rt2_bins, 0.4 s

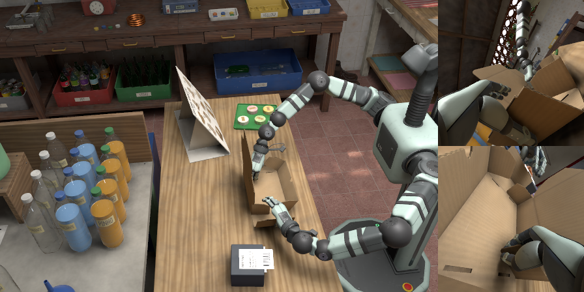R 625 -75 835, 14 -5 -99, 48 88 2, 0, tips 13 33 103, 18 43 104, 3 42 104, -10 41 101. L 600 171 898, 33 -65 -68, -16 67 -72, 81, tips 13 12 103, 17 -89 104, 4 -90 105, -11 -90 102. Base. Camera 831 1120 2069, -4 -75 -65, -99 9 -5

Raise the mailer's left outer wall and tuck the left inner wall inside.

0 128 128 128 128 128 128 255 128 128 128 128 128 128 128 128 128 128 128 128 128 120 141 130 129 129 0 128 126 128 128 128 128 128 128 128 128 128 128 128 128 128
